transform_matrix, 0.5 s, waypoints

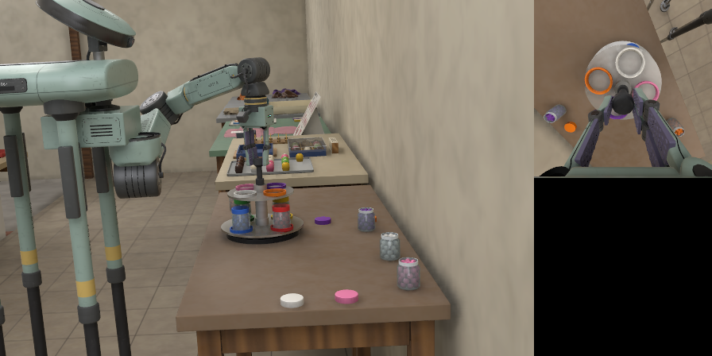R 534 166 218, 0 0 -100, -87 50 0, 32. Base. Camera 599 -1694 539, -2 98 -20, 100 1 -5
matrix: -0.497 -0.868 -0.001 0.534 -0.868 0.497 0.002 0.166 -0.001 0.002 -1.000 0.218; gripper: 0.032
base: 0.000 0.000 0.000

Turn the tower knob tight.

matrix: -1.000 0.016 0.001 0.534 0.016 1.000 0.001 0.166 -0.001 0.001 -1.000 0.218; gripper: 0.000
